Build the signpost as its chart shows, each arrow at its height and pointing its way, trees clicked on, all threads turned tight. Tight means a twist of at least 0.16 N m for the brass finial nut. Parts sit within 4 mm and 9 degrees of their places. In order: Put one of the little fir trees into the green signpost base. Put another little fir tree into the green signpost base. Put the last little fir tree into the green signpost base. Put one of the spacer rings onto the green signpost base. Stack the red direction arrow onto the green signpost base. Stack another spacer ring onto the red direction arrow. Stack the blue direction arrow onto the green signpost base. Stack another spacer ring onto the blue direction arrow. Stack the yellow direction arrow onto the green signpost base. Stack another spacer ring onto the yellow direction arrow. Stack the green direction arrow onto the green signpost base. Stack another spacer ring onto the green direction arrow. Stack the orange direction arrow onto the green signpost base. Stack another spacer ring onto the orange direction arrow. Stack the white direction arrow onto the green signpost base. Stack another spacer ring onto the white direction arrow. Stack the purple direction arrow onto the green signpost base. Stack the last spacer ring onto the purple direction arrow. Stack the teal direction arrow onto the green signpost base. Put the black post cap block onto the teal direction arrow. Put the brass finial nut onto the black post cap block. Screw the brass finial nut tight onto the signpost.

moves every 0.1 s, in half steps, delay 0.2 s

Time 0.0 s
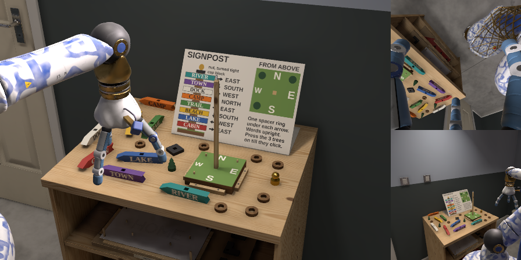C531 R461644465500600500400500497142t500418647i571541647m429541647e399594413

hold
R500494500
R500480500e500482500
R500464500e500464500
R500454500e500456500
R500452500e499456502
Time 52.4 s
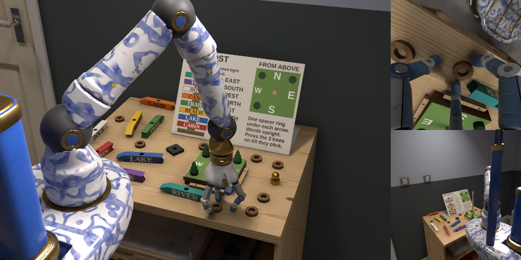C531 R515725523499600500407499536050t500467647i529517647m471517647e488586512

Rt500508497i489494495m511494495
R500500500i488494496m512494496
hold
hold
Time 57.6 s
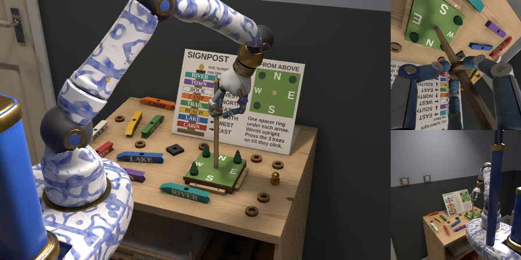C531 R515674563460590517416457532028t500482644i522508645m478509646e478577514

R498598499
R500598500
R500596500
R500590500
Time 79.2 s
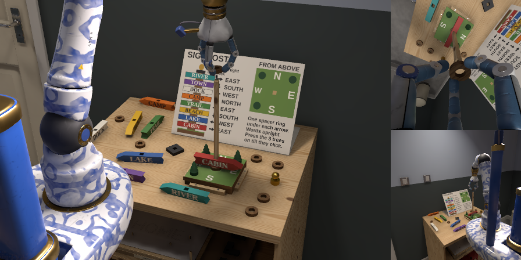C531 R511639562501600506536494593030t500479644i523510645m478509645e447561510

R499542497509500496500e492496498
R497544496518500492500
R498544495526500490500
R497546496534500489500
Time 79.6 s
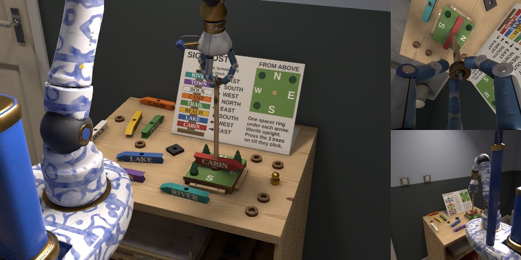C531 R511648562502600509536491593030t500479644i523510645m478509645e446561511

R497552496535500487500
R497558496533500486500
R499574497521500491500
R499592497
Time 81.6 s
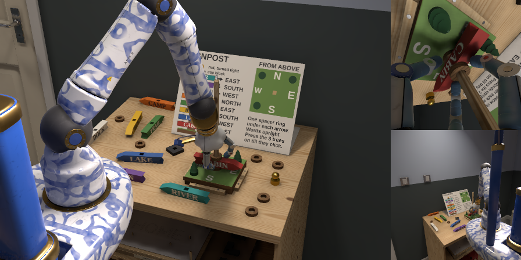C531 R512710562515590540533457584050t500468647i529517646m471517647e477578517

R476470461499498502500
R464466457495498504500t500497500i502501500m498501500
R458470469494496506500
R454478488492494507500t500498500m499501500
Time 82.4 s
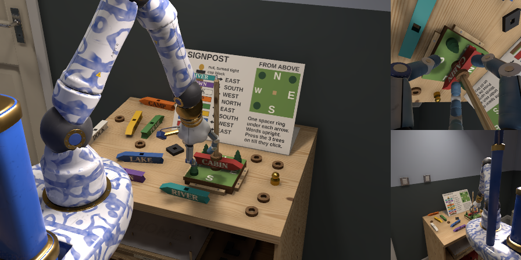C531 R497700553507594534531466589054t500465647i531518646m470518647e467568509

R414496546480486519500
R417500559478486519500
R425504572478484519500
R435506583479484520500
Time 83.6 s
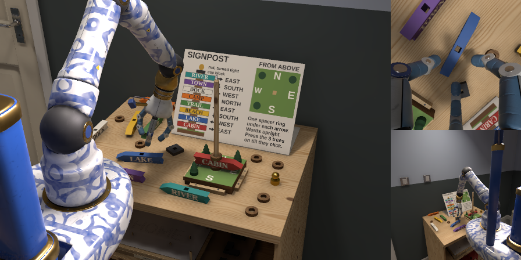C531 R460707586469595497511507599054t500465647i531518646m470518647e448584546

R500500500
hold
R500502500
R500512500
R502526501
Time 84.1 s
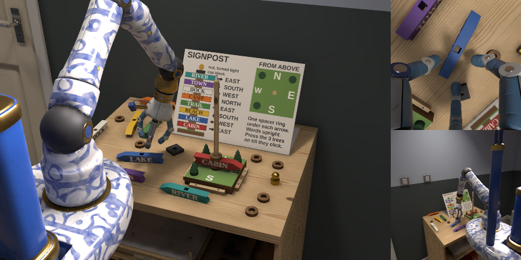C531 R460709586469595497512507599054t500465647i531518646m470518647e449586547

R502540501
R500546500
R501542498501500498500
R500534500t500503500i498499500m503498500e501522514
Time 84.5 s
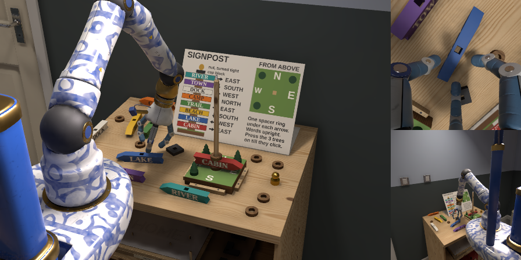C531 R460714587469595497512507599054t500465647i531518646m470518647e450589549

R500522500t500508500i493496500m507495500
R498514499t500512500i490494500m510494500
R500508500t500512500i490494500m511494500
R500504500t500512500i490494500m511494500
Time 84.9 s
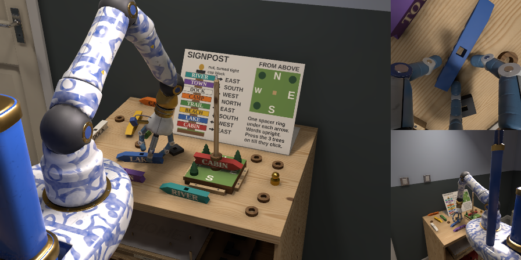C531 R460722586469595497512506599048t500468647i529517646m472516647e451595552

R500504500t500501500i497498500m506496500
R500504500t500510495i490493495m510492494
R500504500t500520488i480486486m519485485
Rt500527484i474482480m525481479
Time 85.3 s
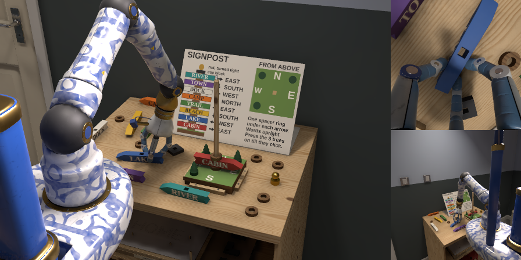C531 R460723586470595498512506599029t500476648i519513647m483513648e452595553

Rt500527485i482483485m518482484
Rt500529485i490482491m511481490
Rt500527486i492481492m509480491
Rm508480491
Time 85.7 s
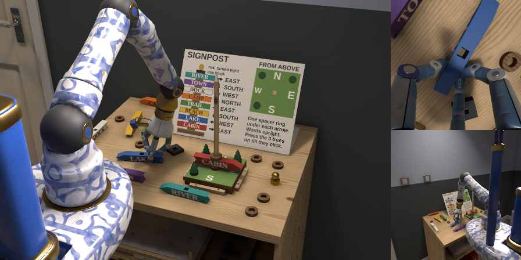C531 R461724586470595498512506599016t500477646i506511641m494511641e452596553

R500496500t500528485i493480491m508479490
R500484500i494480491m507479490
R501466498
R504436497i495480492m505478491
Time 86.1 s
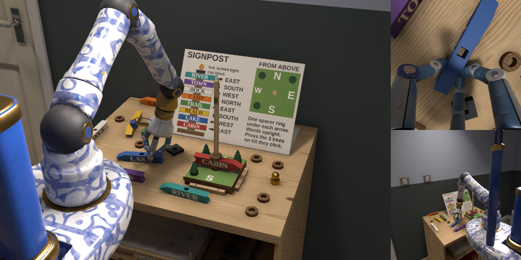C531 R460724586470595498512506599015t500477646i506510642m494510642e452595553

R508412498
R516400495500504500500t500529484i497479492m503478491
R521398496497506501500
R525398493497506501500i498479493m502477492
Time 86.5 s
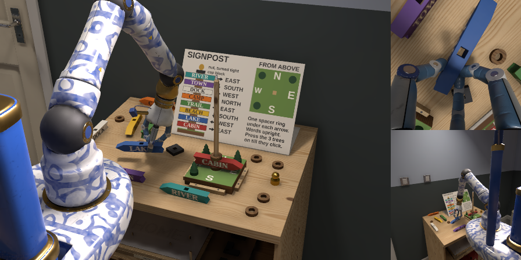C531 R461711586470595498512506599015t500476646i507510642m494510642e449587547

R527398492497506501500
R533398491500508500500t500530483i499479493m501477492e489462459
R535402490500508500500
R539404488497506501500
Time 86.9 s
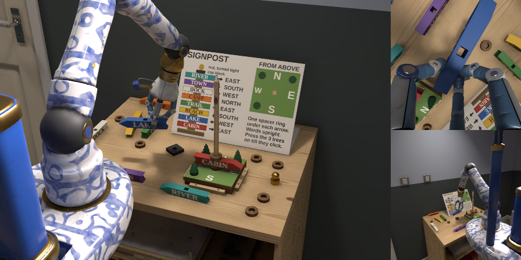C531 R467688585470595499517506598015t500476647i507509642m494509642e446575537

R545406489497508501500t500531483i500479493m501478493
R548408488497508501500
R552408486499506502500
R557412484500506500500
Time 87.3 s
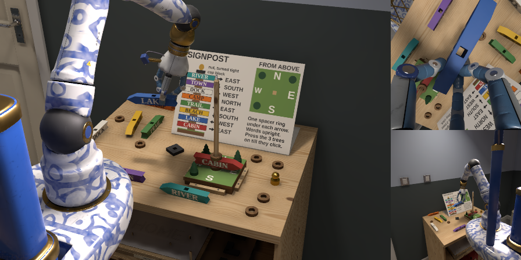C531 R475667582470595501522506597015t500475647i507508642m494508642e445569528

R562416484498508499500
R567422483497508501500
R575428480499506502500
R583438478500506500500
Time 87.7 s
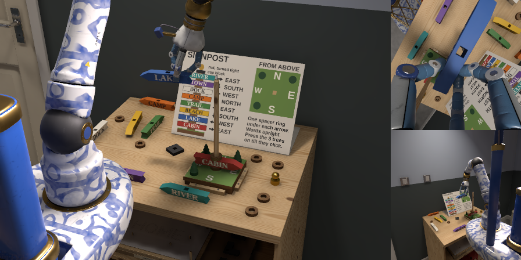C531 R487647579471596502528506596015t500475647i507508642m494508642e448567524

R586450477500508500500t500532482i500480494m500479493
R590464475
R589480477500504500500
R567498483
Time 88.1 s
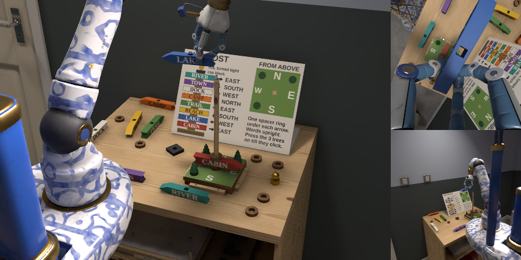C531 R505633575470595503532507594015t500475647i507508642m494508642e457570525

R541510489
R519508495
hold
hold
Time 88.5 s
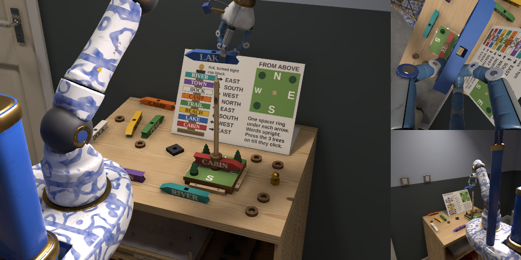C531 R519631571470595504534507594015t500475647i507508642m494509642e468577526

Rt500532481i501480494m499479494
R501500498
R501506487
R501514473502502501500
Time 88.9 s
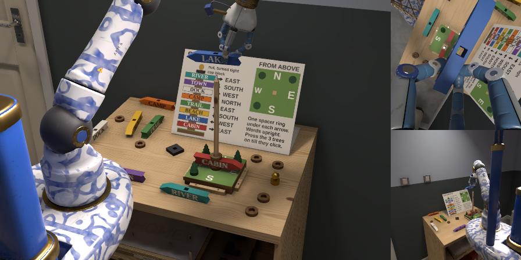C531 R520632570470595504534507594015t500475647i507509642m494509642e469578526

R502518469503502504500
R501522473503502504500e494494494
R502528485
R499530493
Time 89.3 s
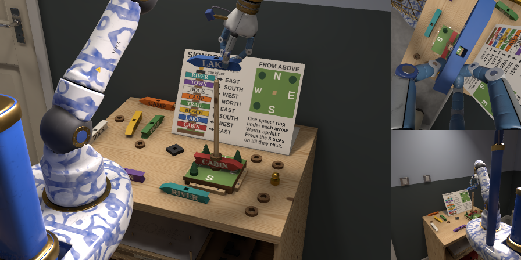C531 R520634566469595505535506594015t500475646i507509642m494509642e468576524

R499532497
R500538500
R500548500
R500558500
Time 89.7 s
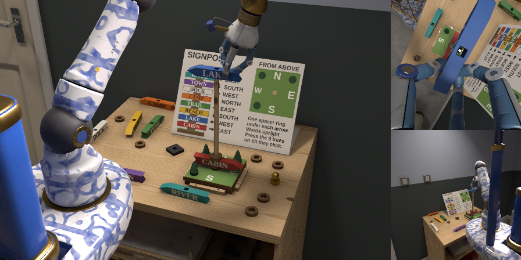C531 R520641563469595506535506593015t500475646i507509642m494509642e467575524

R500574500
R500588500
R500594500
R500594500
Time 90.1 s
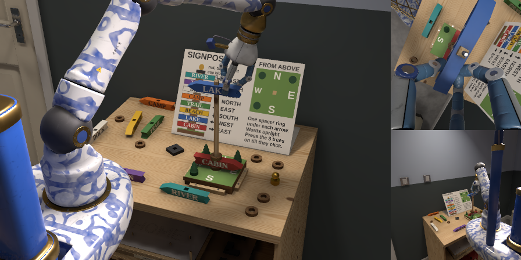C531 R520655564468595506536506593015t500475646i507509642m494509642e468577526

R500592500
R500594500e516532525
R500596500e518536526
R500594500e519540522
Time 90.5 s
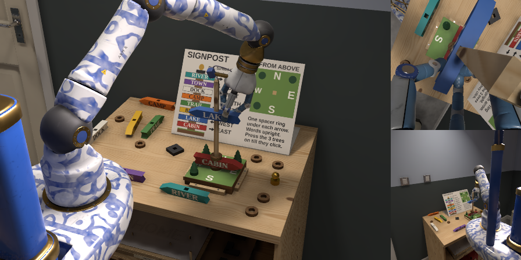C531 R520676564468595506536506593015t500475646i507509642m494509642e472583530

R500584500
R500576500t500525488i498487496m501486496
R500554500t500509497i499496499m501496499
R500532500t500499500i501500500m499500500
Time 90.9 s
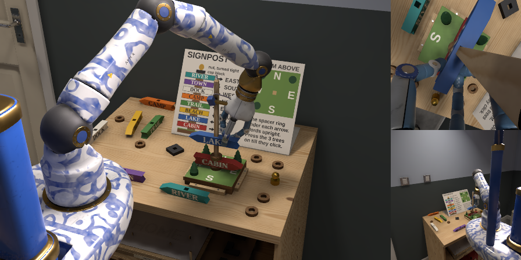C531 R520697564468595506536506593015t500475646i507509642m494509642e477592535

R500514500t500498500i501500500m498500500
R500504500t500499500i502501500m498500500
Rt500499499i503501500m497501500
Rt500495499i509504501m492503501
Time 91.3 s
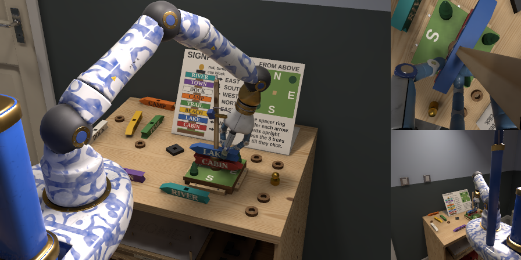C531 R520705564469595506536506593019t500472647i508510643m493510643e479596537

Rt500488500i518507503m478509503
Ri518507503m480508503
Rt500495500i514505502m485505502
Rt500501500i507502501
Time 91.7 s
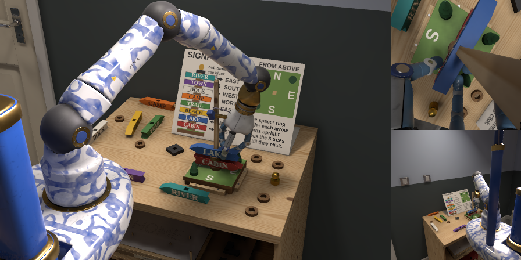C531 R520705564469595506536506593034t500467646i516513644m484513644e479596537

R501496498t500503500i504501501m497500501
R506484497
R516470493
R529458484
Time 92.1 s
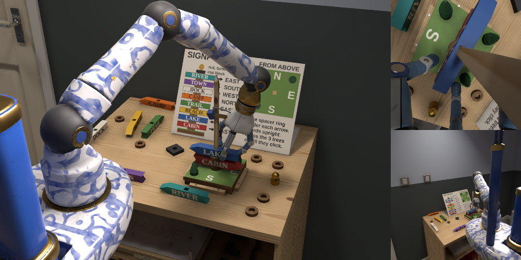C531 R521705564469595506536506593055t500463647i530518646m470518646e479596537

R545452473501500498500
R554460457501496494500
R553474443500490488500
R549492429499484481500
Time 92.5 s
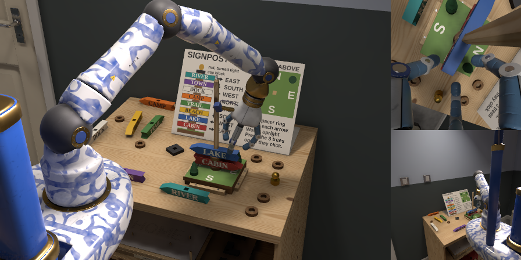C531 R527696560470595507536505593056t500464647i531518646m469518647e480594533

R545508420500480475500
R541526420498476471500e497482485
R534544427497478473500e500494491
R526556446497482477500
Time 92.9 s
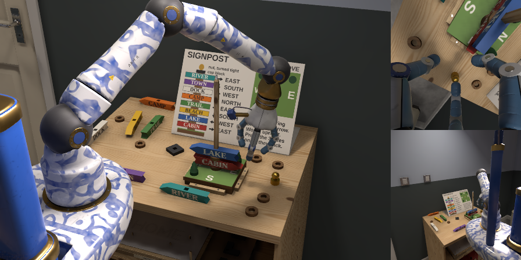C531 R539694545482598505526500597056t500464647i531518646m469518647e482590527

R517560461495486484500
R509552480
R501542494499498497500
R500522500
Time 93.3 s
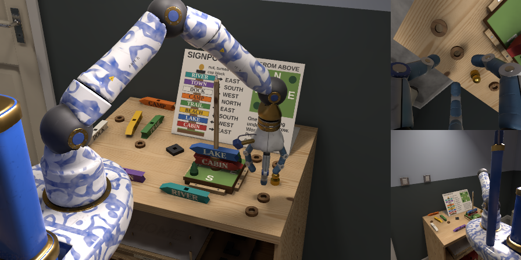C531 R545706532498600501512499599056t500464647i531518646m469518647e484591525

R498506499499500497500
R500500500
hold
hold
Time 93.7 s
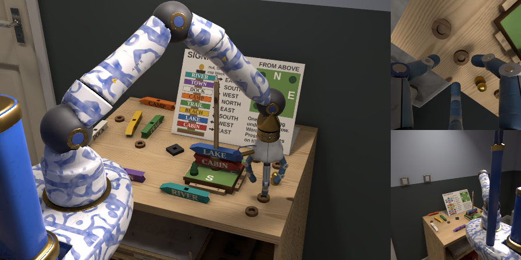C531 R545711531499600500511500599056t500464647i531518646m469518647e486593526

hold
R498512499
R500528500
R500540500
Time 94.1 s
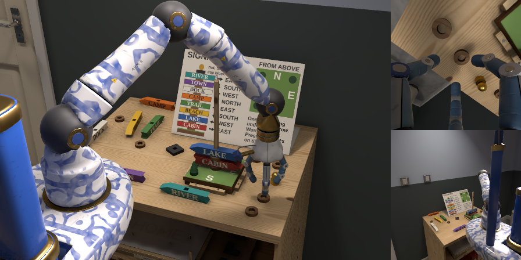C531 R546711531500600500511500599056t500464647i531518646m469518647e486593526

R500546500
R500542500
R499534502t500503500i498499500m502499500
R500524500t500508500i493496500m507496500
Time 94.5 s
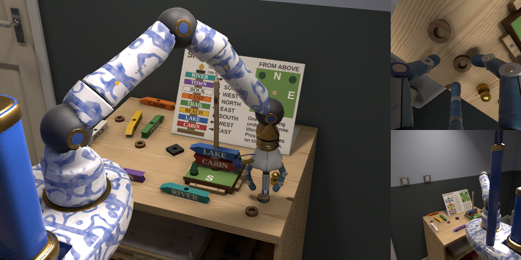C531 R546720531499600500511500599056t500464647i531518646m469518647e489598526

R498512499t500512500i490494500m510494500
R500504500t500506500i496497500m504497500
R500502500t500504499i495497498m506497498
Rt500506497i491495496m509495496
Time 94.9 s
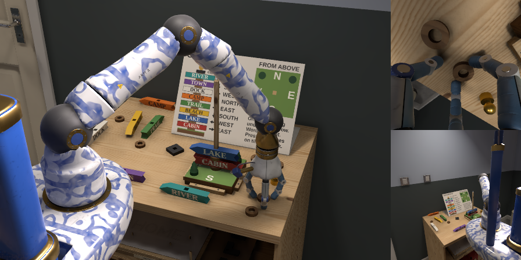C531 R545725531499600500511500599042t500471647i525515647m475515647e491602527

Rt500507497i489494496m511494496
Rm510495496
hold
hold
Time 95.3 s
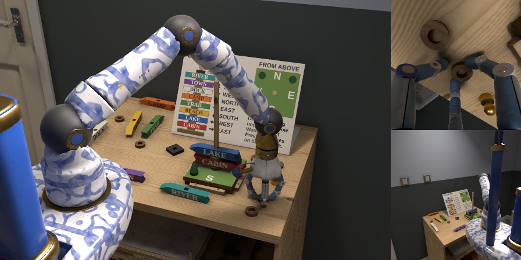C531 R545726531500600500511500599031t500479644i523510645m478511645e491602527

Ri491499497
hold
hold
R500488500
R500472500
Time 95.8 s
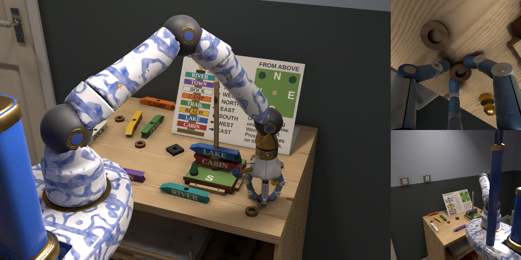C531 R545726531500600500511500599029t500481643i522509645m478509645e491602527

R496446503
R491418504e463448500
R486400508502504501500e453438499
R481396513502508501500
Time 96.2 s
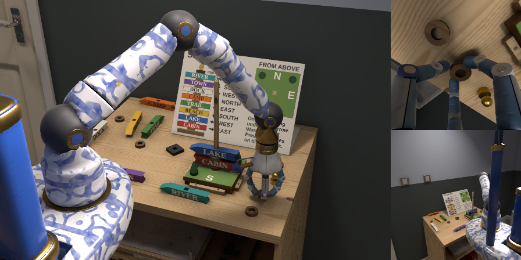C531 R545719532500600500511500599029t500481643i522509645m478509645e489598526

R480394516500508500500
R476396519499508502500
R473396519501508503500
R473398519502510501500
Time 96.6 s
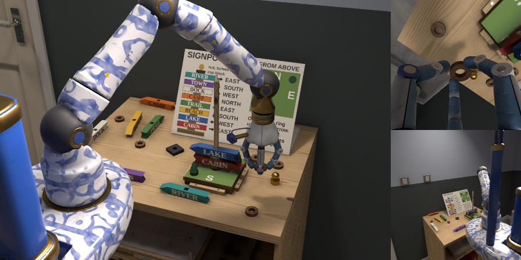C531 R542696534501600502515498599029t500481643i522509645m478509645e477583525

R472398521500510500500
R471396523499508502500
R471398523501508503500
R470398525502510501500
